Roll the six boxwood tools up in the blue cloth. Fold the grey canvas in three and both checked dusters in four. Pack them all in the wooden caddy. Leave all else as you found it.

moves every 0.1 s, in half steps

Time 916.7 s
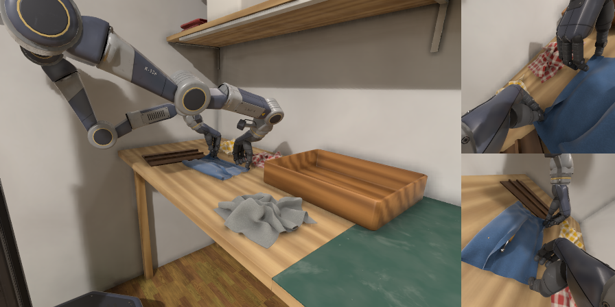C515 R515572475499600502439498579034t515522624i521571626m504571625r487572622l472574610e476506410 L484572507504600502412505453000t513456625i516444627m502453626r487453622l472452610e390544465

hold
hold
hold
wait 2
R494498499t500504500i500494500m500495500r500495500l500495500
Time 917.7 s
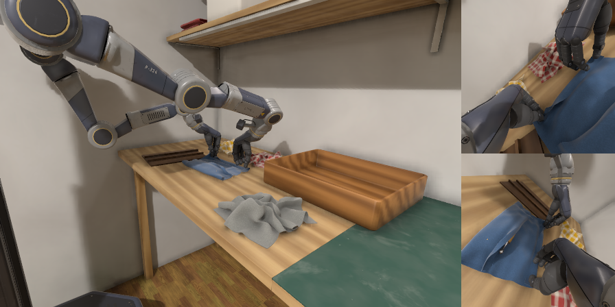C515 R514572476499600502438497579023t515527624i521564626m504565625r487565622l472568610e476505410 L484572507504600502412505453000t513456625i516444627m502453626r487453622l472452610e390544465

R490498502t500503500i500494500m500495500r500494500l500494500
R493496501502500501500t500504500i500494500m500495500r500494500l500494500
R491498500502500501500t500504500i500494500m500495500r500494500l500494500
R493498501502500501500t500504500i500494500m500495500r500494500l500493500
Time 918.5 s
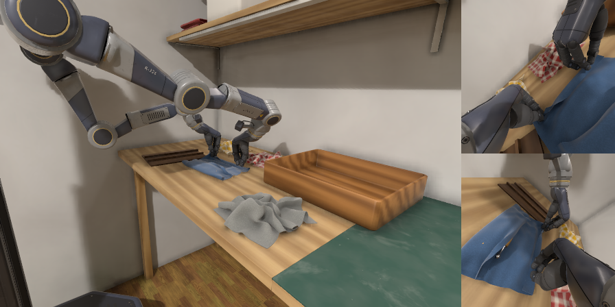C515 R512572478496600506438493578001t515535624i521551625m504552625r487551622l473553610e476505410 L484572507504600502412505453000t513456625i516444627m502453626r487453622l472452610e390544465

Rt500505500
Rt500505500
Rt500505500
Rt500506498i499497499m500498499
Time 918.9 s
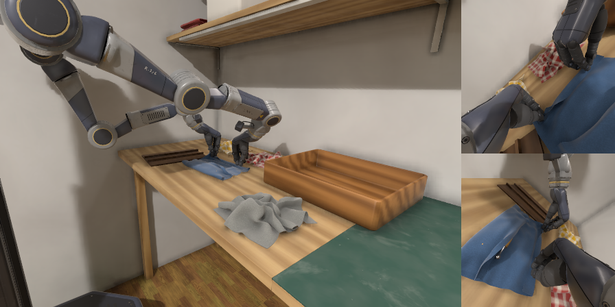C515 R512572478496600507438492578000t515540625i521552625m504551625r487551622l473553610e476505410 L484572507504600502412505453000t513456625i516444627m502453626r487453622l472452610e390544465

Rt502516494i499491497m500495498
Rt502517492i499489496
Rt501507497i499494498m500498499
Rt501501500i499497499m500501500
hold
Rt501502499i500497499
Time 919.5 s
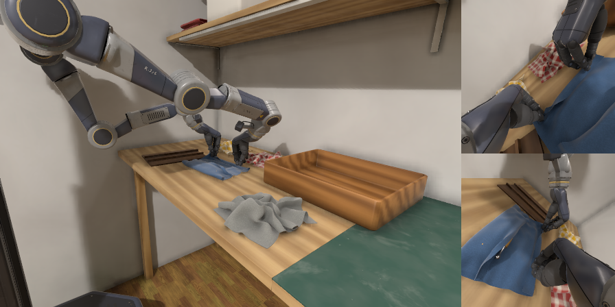C515 R512572478496600507438492578000t515541624i521551626m504550625r487551622l473553610e476505410 L484572507504600502412505453000t513456625i516444627m502453626r487453622l472452610e390544465

hold
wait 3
R493490497
R493484497
R494482495
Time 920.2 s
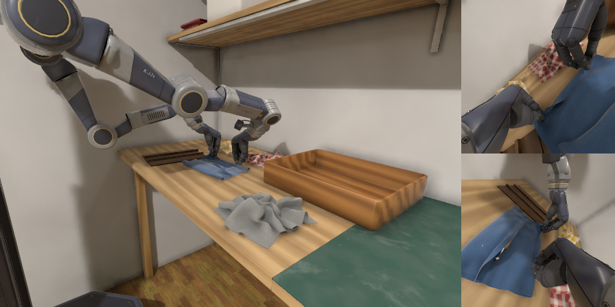C515 R512571478496600507438492578000t515541624i521551626m504550625r487551622l473553610e474507410 L484572507504600502412505453000t513456625i516444627m502453626r487453622l472452610e390544465

R494482495
hold
hold
R497498496
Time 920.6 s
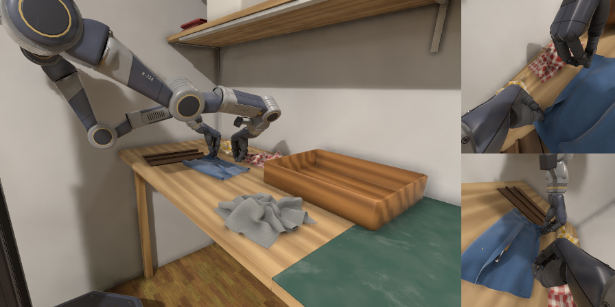C515 R511569477496600507438492578000t515541624i521551626m504550625r487551622l473553610e472509411 L484572507504600502412505453000t513456625i516444627m502453626r487453622l472452610e390544465

hold
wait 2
R497498496500502500500
R500498496498506499500t501499500i500501500m500503501r500504500l499503500
R501500494498508499500t500490501i500509500m500511501r500511500l499508500
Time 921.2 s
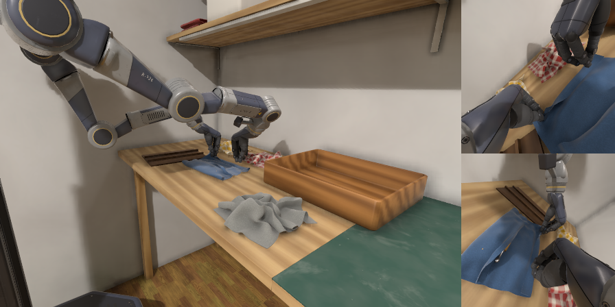C515 R511569477496600506439492579000t515541624i521551626m504550625r487551622l473553610e472510411 L484572507504600502412505453000t513456625i516444627m502453626r487453622l472452610e390544465

R503500493498510499500t500483501i500518500m500515500r500515500l498516500
R503500493496512498500t500483500i499516500m500518500r500517500l500514500
R503500493496512498500t500489500i500513500
R503500493496510498500i500506500l501507499
